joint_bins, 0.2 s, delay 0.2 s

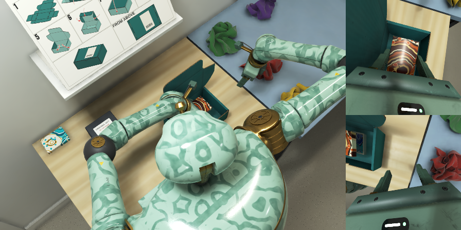R joints 59 105 -75 118 110 -63 2, 333 -488 144, 20 12 -97, 45 -89 -2, 67. L joints 84 -16 -104 75 90 -49 18, 362 -271 107, 0 -57 -82, -100 0 0, 69. Torso joints 325. Base. Camera -66 166 1253, 36 -27 -89, -64 -77 -3

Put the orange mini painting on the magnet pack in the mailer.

128 128 128 128 128 128 128 155 114 125 121 115 121 138 119 154 128 128 128 128
